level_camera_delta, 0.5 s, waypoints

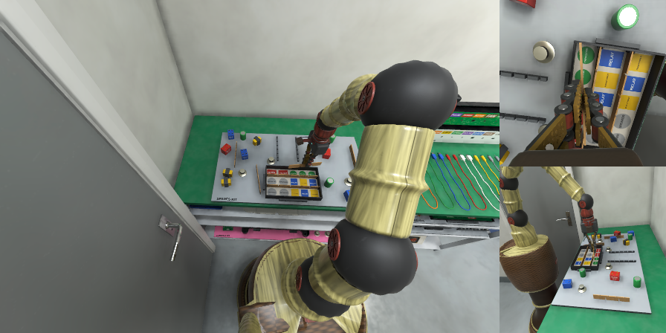R 274 765 514, -2 100 1, 13 1 -99, 2. Base. Camera 1736, 0 84 54, 100 0 0

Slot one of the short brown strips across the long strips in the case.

R447502467499390500498 B500500500
